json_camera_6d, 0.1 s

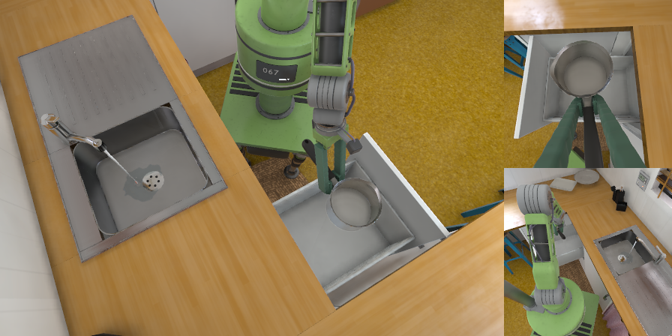R 227 39 865, 21 62 75, -80 55 -23, 20. Camera 1788, -1 -40 -92
{"arm": {"position": [0.227, 0.039, 0.865], "rotation": [0.556, 0.556, -0.618, -0.804, 0.549, -0.229], "gripper": 0.020}}

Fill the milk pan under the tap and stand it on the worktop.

{"arm": {"position": [0.226, 0.038, 0.861], "rotation": [0.563, 0.547, -0.620, -0.799, 0.553, -0.237], "gripper": 0.001}}
